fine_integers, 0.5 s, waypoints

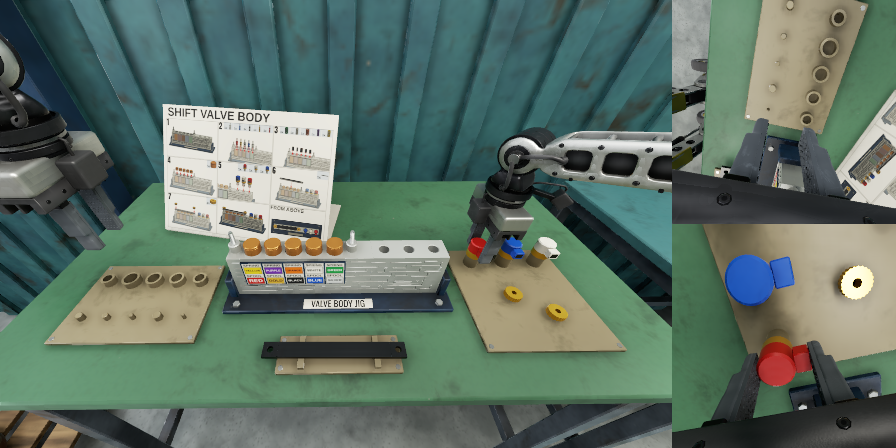R 457 -352 62, 0 0 -100, -99 13 0, 44. L 437 275 201, 1 0 -100, 99 -12 1, 30. Base. Head -8 40. Camera 124 -11 440, 76 -10 -64, -13 -99 0
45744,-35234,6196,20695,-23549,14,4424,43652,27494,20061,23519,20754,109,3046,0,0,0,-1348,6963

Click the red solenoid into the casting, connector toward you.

45813,-35284,8619,20694,-23546,10,3427,43644,27497,20056,23517,20751,106,3046,-1,0,0,-1353,6960
